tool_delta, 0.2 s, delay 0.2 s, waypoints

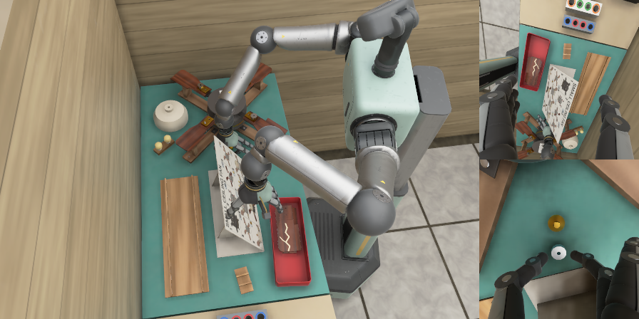R -51 1526 1061, 6 100 2, 100 -6 -4, 35, tips 0 -27 144, 23 101 131, 0 26 146, -23 102 129. L 38 1123 578, 0 100 0, -97 0 -26, 126, tips 0 76 145, 23 -74 147, 0 -74 147, -23 -74 147. Base. Camera 1565, 0 83 56, 100 0 0

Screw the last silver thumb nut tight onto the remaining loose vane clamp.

R499499516500500501501t500500500i500503497m500500500r500500500 L500500500 B500500500
